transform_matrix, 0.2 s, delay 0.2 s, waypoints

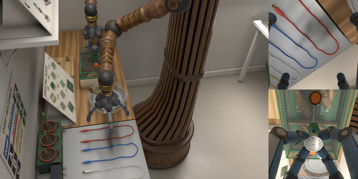R 488 -149 1017, 0 -2 -100, -70 72 -1, 34, tips 0 -28 178, 30 0 178, 0 25 178, -24 1 177. L 479 421 944, 0 0 -100, 0 -100 0, 195, tips 0 110 179, 110 0 179, 0 -110 179, -110 0 179. Base. Camera 586 1460 2138, -17 -71 -69, -98 21 2
right matrix: -0.716 -0.698 -0.005 0.488 -0.698 0.716 -0.015 -0.149 0.014 -0.008 -1.000 1.017; gripper: 0.034; thumb: 0.000 -0.028 0.178; index: 0.030 0.000 0.178; middle: 0.000 0.025 0.178; ring: -0.024 0.001 0.177
left matrix: 1.000 0.000 -0.002 0.479 0.000 -1.000 0.002 0.421 -0.002 -0.002 -1.000 0.944; gripper: 0.195; thumb: 0.000 0.110 0.179; index: 0.110 0.000 0.179; middle: 0.000 -0.110 0.179; ring: -0.110 0.000 0.179
base: 0.000 0.000 0.000

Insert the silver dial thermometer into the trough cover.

right matrix: -0.722 -0.692 -0.002 0.488 -0.692 0.722 -0.011 -0.149 0.009 -0.006 -1.000 0.996; gripper: 0.019; thumb: 0.000 0.001 0.160; index: -0.013 -0.002 0.149; middle: 0.003 -0.016 0.149; ring: 0.012 -0.001 0.153
base: 0.000 -0.001 0.001
